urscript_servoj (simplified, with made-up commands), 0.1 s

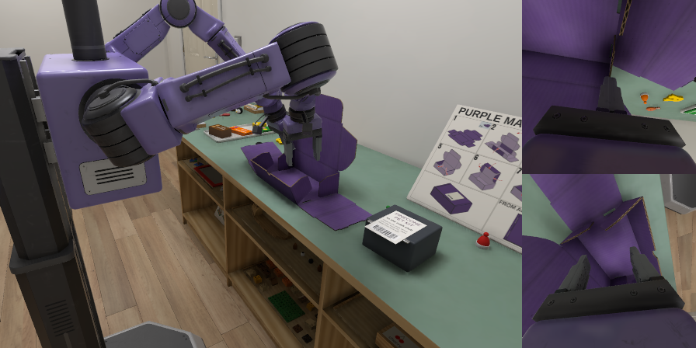R joints 114 24 61 93 -53 -74 8, 545 -63 919, 16 8 -98, -95 28 -13, 72. L joints 134 -10 13 92 -23 -22 46, 615 112 884, 43 -1 -90, 0 100 0, 0. Torso joints 706. Base. Camera 9 -788 1274, 44 80 -42, 88 -48 1
right: servoj([1.9908, 0.4202, 1.0574, 1.6185, -0.9261, -1.2943, 0.1385])
right: rq_move(59)
left: servoj([2.3453, -0.1672, 0.2275, 1.6017, -0.3995, -0.3835, 0.7987])
left: rq_move(255)
set_torso([0.706])
set_base([0.000, 0.000, 0.0000])

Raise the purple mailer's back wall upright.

right: servoj([2.0145, 0.4972, 1.0573, 1.7205, -1.0140, -1.3596, -0.0258])
left: servoj([2.3167, -0.1685, 0.2233, 1.5844, -0.4002, -0.3881, 0.7960])
set_base([0.000, 0.000, -0.0001])
